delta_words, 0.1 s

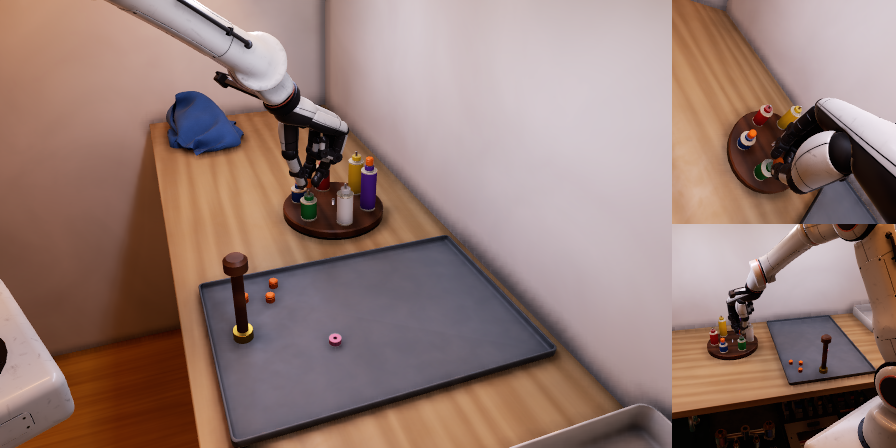R -53 486 955, -1 100 -1, 67 1 74, 3, tips 22 53 176, 35 78 179, 9 78 178, -15 61 79, -31 59 72. Base. Camera 603, 0 53 85, 100 -1 0

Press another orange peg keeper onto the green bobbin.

R right 0 tipaway 0 close 3t502515495i498491497m500494498r500500500l501499501 B500500500
